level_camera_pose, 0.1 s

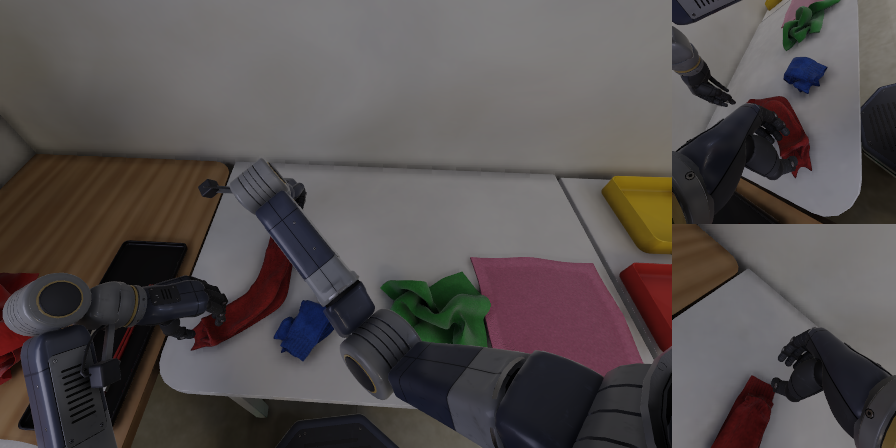R -123 552 458, 0 100 0, 7 0 100, 28, tips 15 26 124, 21 68 125, 4 68 125, -12 68 122, -28 70 109. L -240 567 212, 3 100 1, -84 3 -54, 35, tips 15 -22 124, 21 -72 125, 4 -72 125, -12 -72 122, -28 -74 109. Base. Head -6 52. Camera 1371, 0 78 62, 100 0 0
R469638365500600500507500600028t500500500i500500500m500500500r500500500l500500500 L440642303503600501416503446035t500500500i500500500m500500500r500500500l500500500 B500500500 E500500

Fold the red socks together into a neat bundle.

R470637369500600500507500600028m501500500 L440643304502600502417503445035
